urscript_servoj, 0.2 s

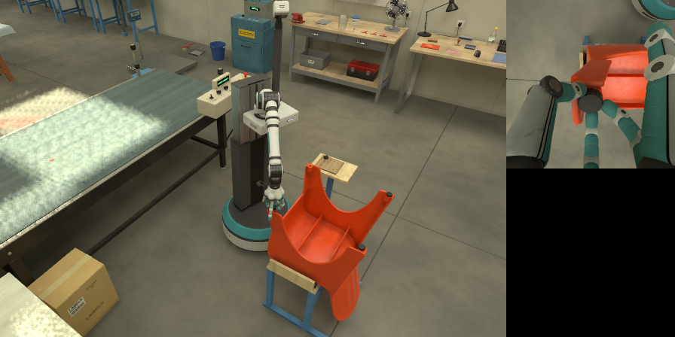R joints 33 57 70 0 53 -90, 618 -364 487, 0 0 -100, 54 84 0, 28, tips 0 -22 146, 96 -31 142, 14 17 146, -11 19 147, -94 -31 143. Torso joints 805. Base. Camera 1657 -1266 1840, -63 46 -62, 59 81 0
servoj([0.5796, 0.9999, 1.2169, 0.0019, 0.9237, -1.5779])
rq_move(210)
set_thumb([0.000, -0.022, 0.146])
set_index([0.096, -0.031, 0.142])
set_middle([0.014, 0.017, 0.146])
set_ring([-0.011, 0.019, 0.147])
set_little([-0.094, -0.031, 0.143])
set_torso([0.805])
set_base([0.000, 0.000, 0.0000])

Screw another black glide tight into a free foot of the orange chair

servoj([0.5810, 1.0010, 1.2149, 0.0020, 0.9257, -1.4728])
rq_move(234)
set_thumb([0.000, -0.008, 0.139])
set_index([0.093, -0.030, 0.144])
set_middle([0.006, 0.009, 0.140])
set_ring([-0.005, 0.005, 0.140])
set_little([-0.090, -0.029, 0.145])
set_base([0.000, 0.000, 0.0003])
